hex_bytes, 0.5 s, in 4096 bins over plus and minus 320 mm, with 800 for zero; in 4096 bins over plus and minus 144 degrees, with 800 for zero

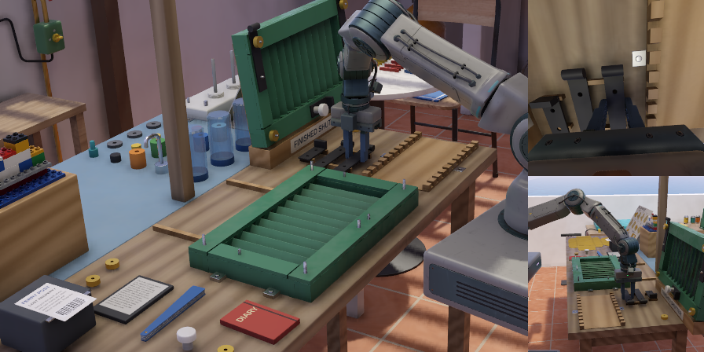R 171 805 1936, 0 100 0, 83 0 -56, 29. Base. Camera 1608, -2 40 92, 100 6 0

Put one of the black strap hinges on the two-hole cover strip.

7F87FE76E7FF7FE7F9FFF800800800
